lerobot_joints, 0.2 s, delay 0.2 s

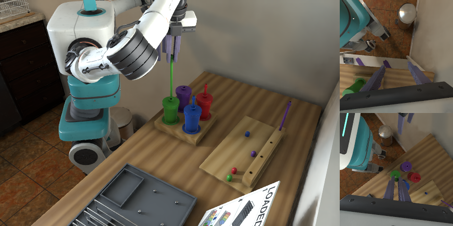R joints 134 54 -99 116 -48 90 -26, 335 -162 1171, 0 24 -97, 100 2 0, 12. L joints 94 42 -75 124 -77 103 -124, 340 145 1043, 0 0 -100, 48 88 0, 82. Torso joints 382. Base. Camera 190 -978 1578, 13 77 -62, 99 -16 1
{"right_j1.pos": 134.1, "right_j2.pos": 53.5, "right_j3.pos": -98.5, "right_j4.pos": 115.7, "right_j5.pos": -48.2, "right_j6.pos": 90.2, "right_j7.pos": -26.0, "right_grip.pos": 10, "left_j1.pos": 94.4, "left_j2.pos": 41.6, "left_j3.pos": -74.8, "left_j4.pos": 124.3, "left_j5.pos": -76.9, "left_j6.pos": 103.0, "left_j7.pos": -124.1, "left_grip.pos": 64, "t1.pos": 382.0, "forward.pos": 0.0, "left.pos": 0.0, "turn_left.pos": 0.0}

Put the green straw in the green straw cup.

{"right_j1.pos": 133.0, "right_j2.pos": 54.0, "right_j3.pos": -98.9, "right_j4.pos": 117.3, "right_j5.pos": -49.4, "right_j6.pos": 88.8, "right_j7.pos": -25.5, "right_grip.pos": 0, "left_j1.pos": 94.4, "left_j2.pos": 41.6, "left_j3.pos": -74.8, "left_j4.pos": 124.3, "left_j5.pos": -76.9, "left_j6.pos": 103.0, "left_j7.pos": -124.1, "left_grip.pos": 64, "t1.pos": 382.0, "forward.pos": 0.0, "left.pos": 0.0, "turn_left.pos": 0.0}
